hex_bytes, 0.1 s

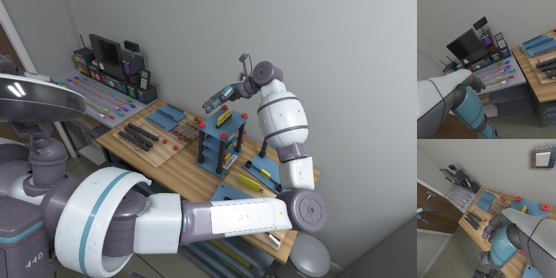R 27 496 730, -79 49 -37, -6 55 84, 32, tips 21 32 153, 34 84 154, 9 84 154. L -776 647 962, -1 100 -1, -26 -1 -97, 119, tips 21 14 152, 30 -130 154, 6 -130 154. Base. Camera 890, 3 67 74, 100 -5 0

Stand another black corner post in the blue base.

8CA86E8D0836779832BB1800800800800800800800800800800800800800800800000800800800800800800800800800800800800
